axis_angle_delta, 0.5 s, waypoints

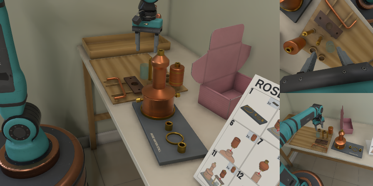R 593 -11 156, 0 -1 -100, -87 50 0, 62. Camera 324 -1004 531, 21 84 -49, 97 -23 2

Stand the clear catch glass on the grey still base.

position: 0.2 3.1 -5.8; rotation: 0.06 -0.02 1.00 7.5
